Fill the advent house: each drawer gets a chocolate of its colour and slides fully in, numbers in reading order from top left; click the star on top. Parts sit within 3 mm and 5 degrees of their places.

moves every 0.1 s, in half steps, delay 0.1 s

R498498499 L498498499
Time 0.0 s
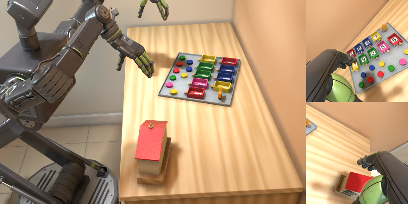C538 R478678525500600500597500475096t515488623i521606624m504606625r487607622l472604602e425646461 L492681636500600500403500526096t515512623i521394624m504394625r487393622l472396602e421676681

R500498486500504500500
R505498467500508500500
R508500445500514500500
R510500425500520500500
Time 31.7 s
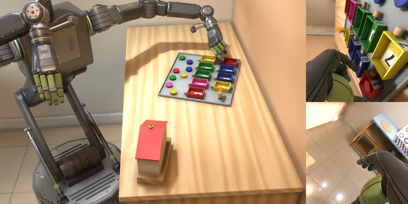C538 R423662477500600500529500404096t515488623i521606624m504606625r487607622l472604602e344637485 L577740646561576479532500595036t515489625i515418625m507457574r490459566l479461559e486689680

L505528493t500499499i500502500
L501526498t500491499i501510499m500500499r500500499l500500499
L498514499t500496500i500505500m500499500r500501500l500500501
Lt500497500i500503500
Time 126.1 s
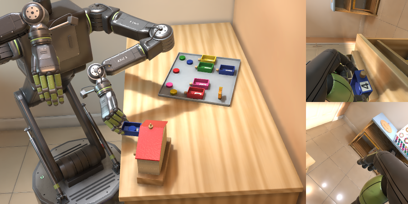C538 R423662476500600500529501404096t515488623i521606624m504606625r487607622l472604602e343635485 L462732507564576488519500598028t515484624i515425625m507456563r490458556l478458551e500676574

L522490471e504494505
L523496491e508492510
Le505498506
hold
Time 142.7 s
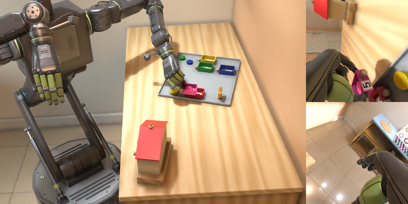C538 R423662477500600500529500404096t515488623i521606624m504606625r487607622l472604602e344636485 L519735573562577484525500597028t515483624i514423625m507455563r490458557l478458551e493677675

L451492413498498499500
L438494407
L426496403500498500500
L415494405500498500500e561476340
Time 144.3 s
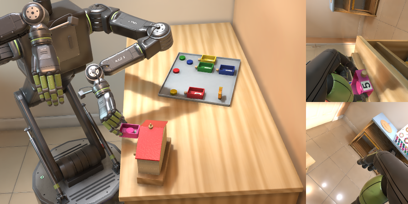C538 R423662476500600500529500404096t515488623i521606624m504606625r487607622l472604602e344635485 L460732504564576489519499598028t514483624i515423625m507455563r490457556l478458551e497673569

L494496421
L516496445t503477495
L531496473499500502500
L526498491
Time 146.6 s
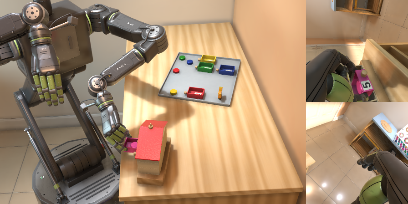C538 R423662476500600500529500404096t515488623i521606624m504606625r487607622l472604602e343635485 L467731488565575488519499598028t514483624i515423625m507455563r490457556l478458551e496672568

hold
hold
L520498499
L537498496
L538498497
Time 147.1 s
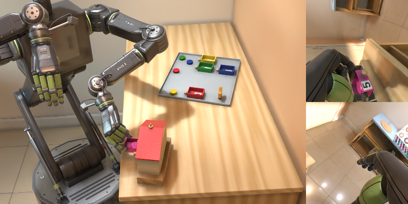C538 R423662476500600500529500404096t515488623i521606624m504606625r487607622l472604602e343635485 L470731488565575488519499598028t514483624i515423625m507455563r490457556l478458551e497672570

L528498498t501482497i502518497
L516498499t500494499i501506499
Lt500501500i500499500
Lt500503500i500497500
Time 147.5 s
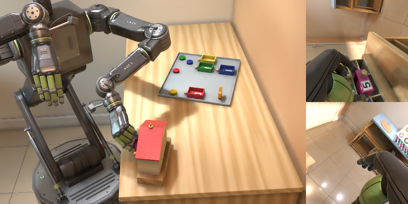C538 R423662476500600500529500404096t515488623i521606624m504606625r487607622l472604602e343635485 L475731487565575488519499598029t514484624i515422625m507455563r490457556l478458551e498672571

Lt500505500i500496500
Lt500505500i500496500m500501505r500502503l500502503
Lt500503500m500502507r500501503l500501503
Lt501501500i501499500m500502507r500502506l500501504
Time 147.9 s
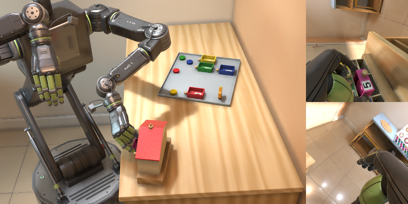C538 R423662476500600500529500404096t515488623i521606624m504606625r487607622l472604602e343635485 L475731487565575488519499598037t514489624i515418625m507456566r490458558l478459553e498672571

L498498503m500500506r500501504l500500503
L484500506i500501500l501502504
L469504513t500499500m500499503r500500502
L462506527499500497500r500500502l501501503e492498490
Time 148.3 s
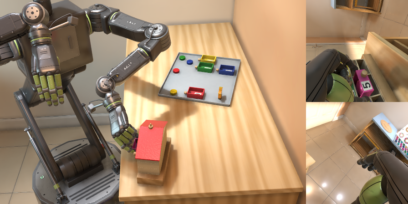C538 R423662476500600500529500404096t515488623i521606624m504606625r487607622l472604602e343635485 L473731488565575488519499598037t515489624i515418625m507457573r490459563l478461558e498673570

L464506538499500494500r500500502
L480502537499500494500r500500502
L500502529
L517500514499500497500
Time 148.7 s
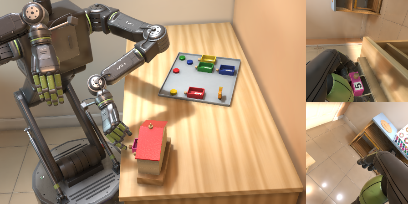C538 R423662476500600500529500404096t515488623i521606624m504606625r487607622l472604602e343635485 L467733495567573487519499598036t515489624i515418625m507457574r490460565l479461560e498673571

L525498503
L531498497
L532498495
L528498498
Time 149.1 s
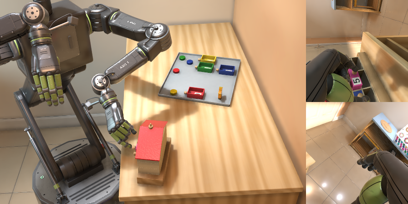C538 R423662476500600500529501404096t515488623i521606624m504606625r487607622l472604602e343635485 L473733495568572487519499598036t515489624i515418625m507457574r490460566l479461560e500673574

L518498498
hold
hold
L489496505i500499500
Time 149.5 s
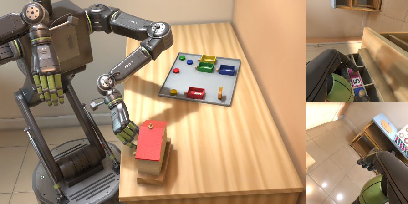C538 R423662477500600500529500404096t515488623i521606624m504606625r487607622l472604602e343635485 L476733494568572487519499598036t515489624i515418625m507457574r490460566l479461560e501673575

L477494506
L468494507
L471496507
L484496506
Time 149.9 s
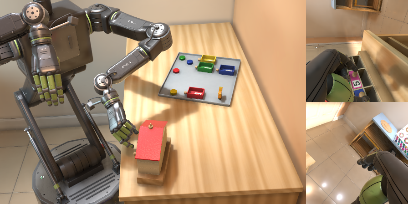C538 R423662476500600500529500404096t515488623i521606624m504606625r487607622l472604602e343635485 L471732495568572487519499598036t515489624i515418625m507457574r490460566l479461560e499673572

hold
L499498502
hold
L501498506t500495500i500505500
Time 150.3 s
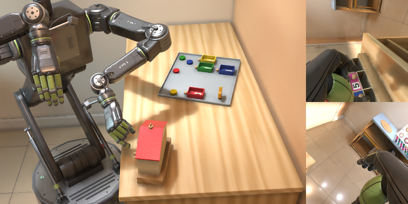C538 R423662476500600500529500404096t515488623i521606624m504606625r487607622l472604602e343635485 L470732495568572487519499598036t515489624i515418625m507457574r490460566l479461560e499673572

L507498524502502504500
L516500547503504507500i500505500e529490542
L528502575505506511500t500499500i500502500e547488573
Re500500500 L537502598507508515500t501491499i501509499m500500499r500500499l500500498e554490605
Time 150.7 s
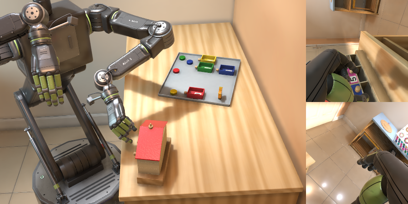C538 R423662476500600500529501404096t515488623i521606624m504606625r487607622l472604602e343635485 L473733505564576487522498598029t515484624i515423625m507457574r490460566l479461560e505672581

L541504613508510517500t500498500i500503500m499500500r500501500l501500500e553492628
L544504620508512517500t501490499i501510499m500500498r500500499l501500498e545490650
L544504620508512517500t499502500i499497500m500500501r500500501l500500501e530490661
L544506620509512518500m500500501e512492670
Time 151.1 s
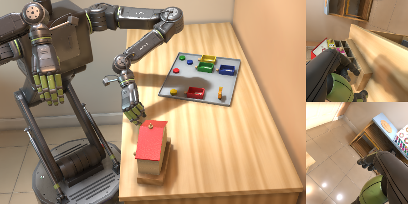C538 R423662477500600500529500404096t515488623i521606624m504606625r487607622l472604602e343635485 L482734529553584486530496595018t516477624i516431625m506457573r490460565l479461559e514670612

L544506620510512517500l500500501e491496673
L545506623510510517500
L543506621510510517500
L544506620509512518500
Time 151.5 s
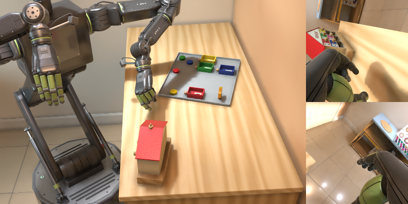C538 R423662477500600500529500404096t515488623i521606624m504606625r487607622l472604602e343635485 L491736555540591488539495592025t515481624i515425625m506457574r490460566l479461560e509671651

L542506619509512518500
L542506619509512518500
L542504619509512518500e408532599
L542504619509512518500e416532573
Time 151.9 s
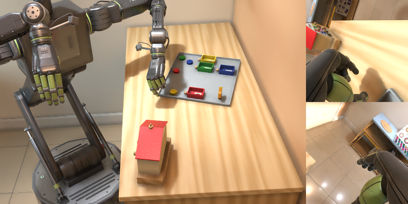C538 R423662477500600500529500404096t515488623i521606624m504606625r487607622l472604602e343635485 L500737581527596490547496588025t515481624i515425625m506457574r490460566l479461560e489678678

L542504619509512518500
L542504619509512518500
L542506619511512520500
L542506619511512520500e475504515
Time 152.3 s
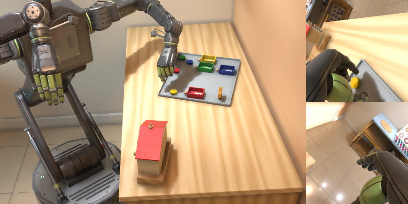C538 R423662477500600500529500404096t515488623i521606624m504606625r487607622l472604602e343635485 L508739606513599494555498584025t515481624i515425625m506457574r490460566l479461560e476681688

L541504613510512517500e489506505
L538504604509512516500e500500500
L530502581508508513500e507492497
L520500555506506509500e507494497
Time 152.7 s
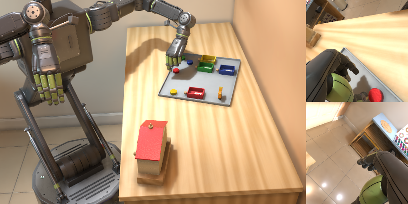C538 R423662477500600500529500404096t515488623i521606624m504606625r487607622l472604602e343635485 L516741628502600498561500579025t515481624i515425625m506457574r490460566l479461560e474682689

L511498527
L504498508
hold
hold
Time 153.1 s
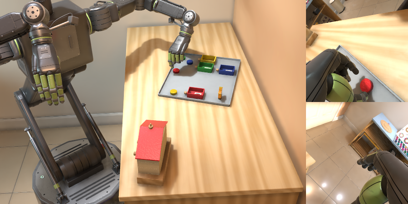C538 R423662477500600500529500404096t515488623i521606624m504606625r487607622l472604602e343635485 L518740632500600500562500578025t515481624i515425625m506457574r490460566l479461560e475681688

hold
hold
L498498499
L498498496
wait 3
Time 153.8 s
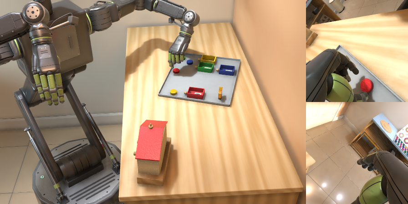C538 R423662477500600500529500404096t515488623i521606624m504606625r487607622l472604602e343635485 L517741631500600500562500578025t515481624i515425625m506457574r490460566l479461560e475681688

L500514500502500501500
L501530498t500494500i500505500
L499534497t500498500i500501500
L499528497t501494499i501505499m500500499r500500499l500500499
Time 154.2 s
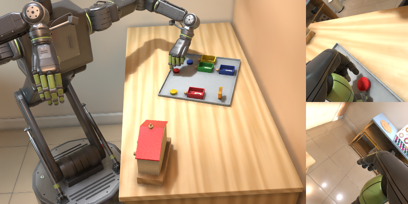C538 R423662477500600500529500404096t515488623i521606624m504606625r487607622l472604602e343635485 L518746631499600501562500578020t515478624i515428625m506457574r490460566l479461560e476681687

L498516499t500497500i500504500m500500501r501500500l501500500
L498504499i500503501m500500501r500500501
Lt500498501i500502501r500500501
Lt500497501i500505500
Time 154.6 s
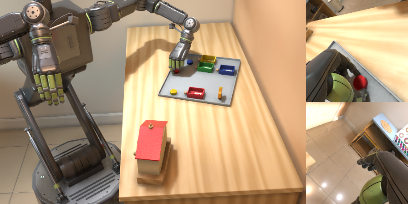C538 R423662477500600500529500404096t515488623i521606624m504606625r487607622l472604602e343635485 L518748631499600500562500578016t515475624i515431626m506457575r490460566l479461560e477681687

Lt500497500
Li500504499m500500499r500500499
L498494499t501492498i501508498m500500498r500500498l500500498
L498476499t501487496i502513496m500500497r500500497l500500497
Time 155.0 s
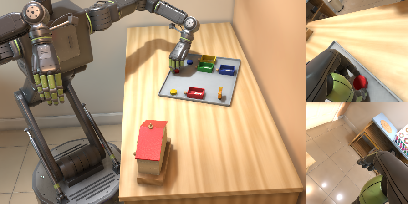C538 R423662477500600500529500404096t515488623i521606624m504606625r487607622l472604602e343635485 L518748631500600500562500578013t515474624i515433625m506457574r490460565l479461559e477681687

L501456496500498500500t501486496i502514496m500500497r500500497
L507448478500482500500t501486496i502514496m500500497r500500497l501500497
L516450455500464500500m500500497r500500497e501504498
L525462439500450500500m500500497r500500497l501499498e505504496
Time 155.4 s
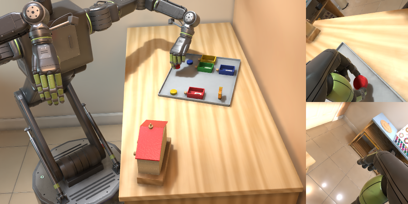C538 R423662477500600500529500404096t515488623i521606624m504606625r487607622l472604602e343635485 L520738626499600500551500586012t515472624i516434625m506457570r490460561l479461555e476681688

L530474428500442500500m500500497r500500497l500500498e508500496
L531484422500438500500
L534490419501438498500m500500497r500499497l500500498
L533496421499438497500
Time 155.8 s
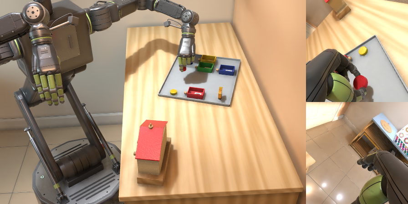C538 R423662477500600500529500404096t515488623i521606624m504606625r487607622l472604602e343635485 L527735610499600501509499600012t515472624i516434625m506457566r491460558l479461553e480680686

L529502425498438499500m500500497l500499499
L529506430498436499500m500499498r499499499l500499499
L529510433499438497500e536486472
L526512433499440497500e542492463
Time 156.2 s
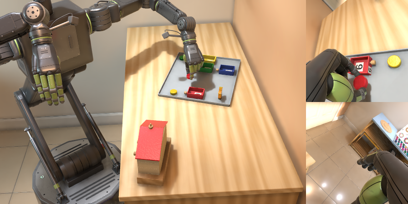C538 R423662477500600500529500404096t515488623i521606624m504606625r487607622l472604602e343635485 L533736595499600501463499593012t515472624i516434625m506456563r490459557l479460552e487676680

L524512436499444497500m500499499r500498499l500499499
L521510449499456497500
L514508466498472499500
L507502483498486499500
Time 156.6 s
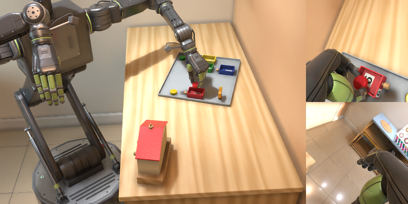C538 R423662477500600500529500404096t515488623i521606624m504606625r487607622l472604602e343635485 L538739584499600500436499577013t515472624i516434625m506455562r490457556l478459551e495674672

hold
hold
L497498501501500498500
hold
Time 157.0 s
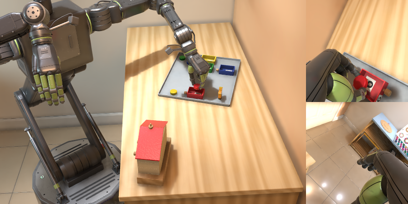C538 R423662477500600500529500404096t515488623i521606624m504606625r487607622l472604602e343635485 L538739584500600500434500575013t515472624i516434625m506455562r490457556l478459551e496674672

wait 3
L497498501
L496498502
hold
L497496501
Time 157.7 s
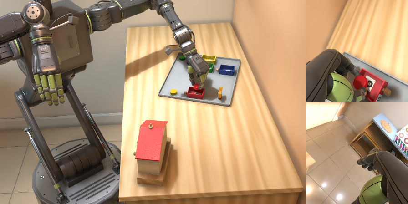C538 R423662477500600500529500404096t515488623i521606624m504606625r487607622l472604602e343635485 L538739584500600500434500575013t515472624i516434625m506455562r490457556l478459551e495674672

hold
hold
L496512495500502500500
L493528493500504500500
L495534494500504500500
